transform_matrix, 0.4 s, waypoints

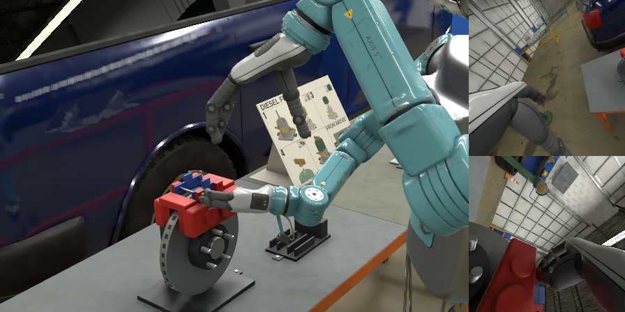R 558 -141 290, 87 -49 -2, 46 80 39, 0, tips 14 41 124, 25 61 126, 7 48 122. L 418 343 609, 0 0 -100, -100 0 0, 96, tips 15 12 123, 21 -106 124, 4 -106 125. Base. Camera 377 1236 923, 8 -93 -36, -100 -7 -4
right matrix: 0.181 0.458 0.870 0.558 0.349 0.797 -0.492 -0.141 -0.919 0.393 -0.016 0.290; gripper: 0.000; thumb: 0.014 0.041 0.124; index: 0.025 0.061 0.126; middle: 0.007 0.048 0.122
left matrix: 0.000 -1.000 0.002 0.418 -1.000 0.000 -0.003 0.343 0.003 -0.002 -1.000 0.609; gripper: 0.096; thumb: 0.015 0.012 0.123; index: 0.021 -0.106 0.124; middle: 0.004 -0.106 0.125
base: 0.000 0.000 0.000

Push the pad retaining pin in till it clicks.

right matrix: 0.184 0.464 0.866 0.569 0.347 0.794 -0.499 -0.150 -0.919 0.393 -0.015 0.290; thumb: 0.018 0.066 0.113; index: 0.021 0.044 0.120; middle: 0.005 0.042 0.119
left matrix: 0.000 -1.000 0.001 0.420 -1.000 0.000 -0.002 0.342 0.002 -0.001 -1.000 0.608
